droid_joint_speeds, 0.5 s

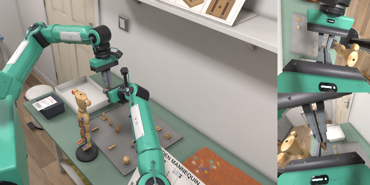R joints 88 9 -77 87 -53 48 -44, 510 237 1126, -29 86 -42, 95 33 1, 18. L joints 120 55 -93 110 -64 92 -13, 510 237 1164, 7 -20 -98, -95 -32 0, 4. Torso joints 592. Base. Camera 247 -639 1795, 34 73 -60, 92 -39 5

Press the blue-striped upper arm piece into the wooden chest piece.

[0.00, 0.00, 0.00, 0.00, 0.00, 0.00, 0.00, 1.00, 0.00, 0.00, 0.00, 0.00, 0.00, 0.00, 0.00, 0.82, 0.000, 0.000, 0.000, 0.000]
